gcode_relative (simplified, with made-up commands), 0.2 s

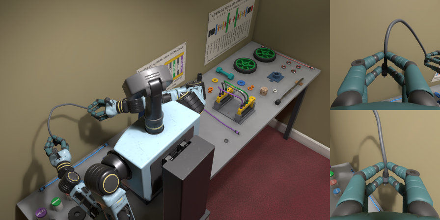R 518 -61 371, 79 56 -25, 61 -72 34, 1, tips 18 -8 131, 19 10 131, -19 13 131, -19 -11 130. L 476 182 393, 93 -37 9, -38 -92 13, 1, tips 18 8 131, 19 -9 132, -19 -13 131, -19 11 130. Base. Camera -494 583 1447, 48 -55 -68, -76 -65 0

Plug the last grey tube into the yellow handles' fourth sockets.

T1 G91 G1 X-0.4 Y-0.3 Z0.2 A0.0 B0.0 C0.0 S0.0
T2 G91 G1 X-0.4 Y-0.3 Z0.2 A0.0 B0.0 C0.0 S0.0
M100 (base) -11.6 -53.0 1.9
